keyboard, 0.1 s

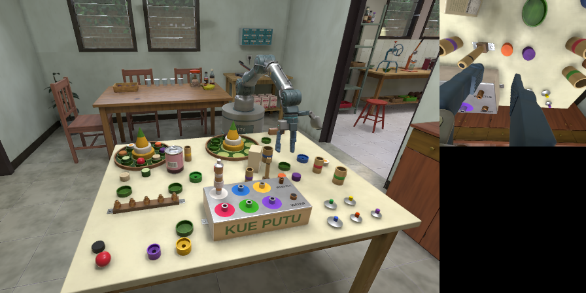R 353 513 991, 8 96 -25, 100 -7 3, 54. Base. Camera 694, 1 45 89, 100 -1 0

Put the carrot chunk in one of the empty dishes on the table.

> d1 f23 s1
